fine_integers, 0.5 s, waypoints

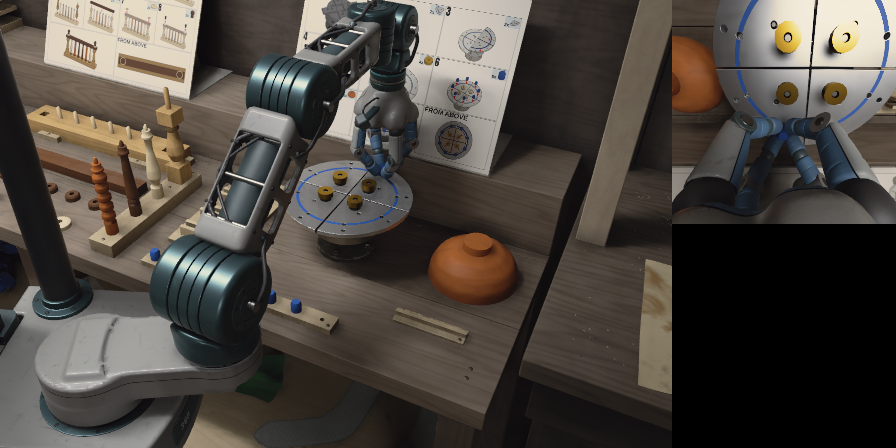R 426 476 136, 0 0 -100, -38 92 0, 12, tips 0 -16 157, 15 0 157, 0 15 157, -16 0 157. Base. Camera 424 -576 786, -6 80 -60, 100 8 0
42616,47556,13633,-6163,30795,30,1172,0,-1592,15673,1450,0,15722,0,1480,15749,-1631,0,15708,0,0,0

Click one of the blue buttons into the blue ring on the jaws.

42572,47560,13005,-6158,30796,35,18,0,-203,14978,-707,0,14402,0,-787,14347,527,0,14425,19,0,-3
